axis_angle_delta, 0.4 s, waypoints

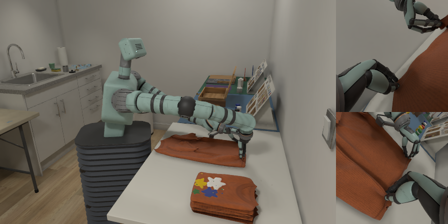R 632 -343 37, -15 -29 -95, 42 85 -33, 0, tips 12 34 105, 18 41 105, 2 39 106. L 698 -161 16, 54 -35 -77, -65 41 -64, 2, tips 13 -33 104, 17 -47 106, 3 -47 105. Base. Camera 197 -1399 690, 7 93 -35, 100 -9 -3

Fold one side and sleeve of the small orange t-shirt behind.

right position: 0.6 0.5 -1.6; rotation: -0.90 0.44 0.00 4.7; thumb: 0.4 3.2 -1.7; index: -0.3 -2.0 -1.1; middle: 0.3 -1.0 -0.6
left position: 0.0 0.2 -0.2; rotation: 0.39 -0.86 -0.34 0.5; gripper: 1.3; thumb: -0.2 1.2 0.3; index: 0.0 0.1 -0.1; middle: 0.0 0.0 0.0
base: 0.0 0.0 0.1
